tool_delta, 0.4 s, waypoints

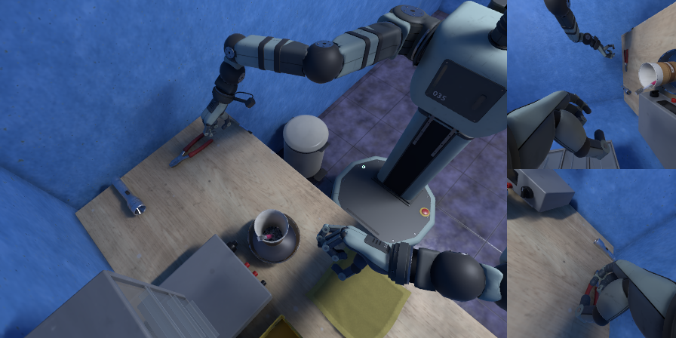R -177 777 544, 5 100 -7, -84 0 -54, 12, tips 14 22 90, 15 55 91, 5 37 61, -8 33 54. L 80 579 114, -76 61 -23, 48 29 -83, 21, tips 13 -16 91, 13 -63 92, 6 -37 62, -8 -34 55. Camera 896, -8 88 46, 100 9 0

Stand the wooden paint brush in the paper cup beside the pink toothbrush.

R427421557497453470501t500500501i499503501m501500501r500500501 L500499500500500500501t500500501i500500500m500500500r500500500
